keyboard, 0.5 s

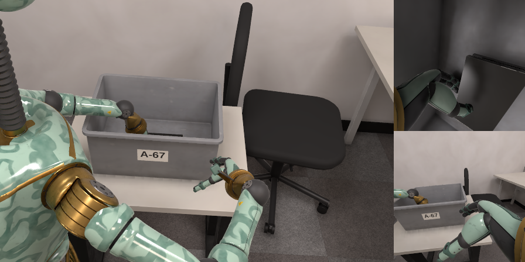R 77 755 696, -68 67 30, 43 3 90, 81, tips 13 -10 103, 18 89 104, 3 89 106. L -62 956 986, 57 61 55, 2 -68 73, 38, tips 13 -15 105, 18 -67 106, 4 -64 106. Camera 991, 5 66 75, 100 -7 0

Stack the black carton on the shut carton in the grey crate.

R> w1 L> a1 r15 s8 thumb 1 1 0 index 0 2 0 middle 0 -1 0
